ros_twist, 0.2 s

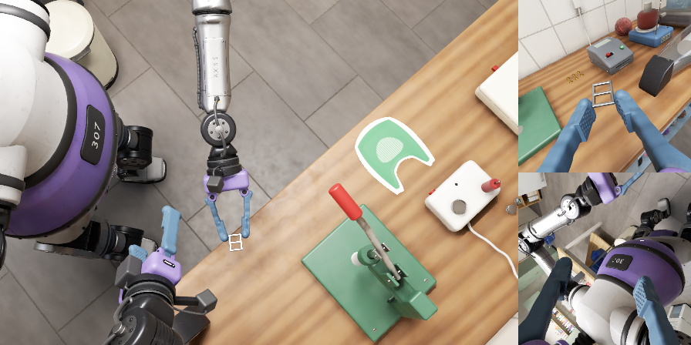R 362 -221 409, -16 69 -70, -60 -63 -49, 76. L 470 -180 162, 20 -91 -36, -97 -23 3, 25. Camera 528 -295 1207, -1 22 -97, 100 6 0

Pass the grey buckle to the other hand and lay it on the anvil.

right_twist: {linear: {x: 0.129, y: -0.026, z: -0.181}, angular: {x: 0.47, y: 0.48, z: -0.68}}
right_gripper: {position: 0.070}
left_twist: {linear: {x: 0.067, y: 0.013, z: -0.021}, angular: {x: -0.11, y: -0.03, z: -0.62}}
left_gripper: {position: 0.017}
